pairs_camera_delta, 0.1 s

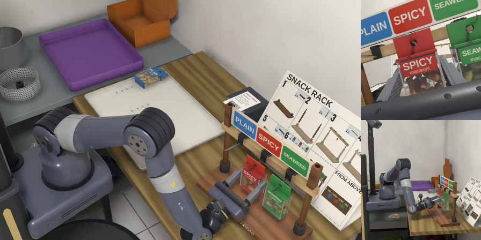R 202 159 1275, 71 -67 22, 65 50 -57, 64. Base. Camera 1121, 0 -75 -67

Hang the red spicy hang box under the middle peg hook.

position x=+2 y=+3 z=+3 rotation rx=+0.0 ry=+0.1 rz=+0.0 grip=-3
